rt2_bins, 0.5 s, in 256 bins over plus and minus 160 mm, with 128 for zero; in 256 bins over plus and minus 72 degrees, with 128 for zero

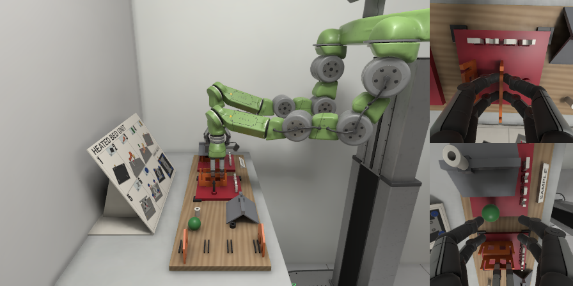R 557 -233 156, 0 0 -100, -100 3 0, 59, tips 18 -38 147, 18 37 147, -18 38 147, -18 -38 147. L 563 -41 88, 0 -2 -100, 3 100 -2, 0, tips 18 8 146, 18 -8 146, -18 -8 146, -18 8 146. Base. Camera 596 977 582, -2 -94 -33, -100 2 -1

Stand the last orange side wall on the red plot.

0 128 128 128 128 128 128 135 128 128 128 128 128 128 128 128 128 128 128 128 128 128 121 128 128 128 255 128 128 128 128 128 128 128 128 128 128 128 128 128 128 128
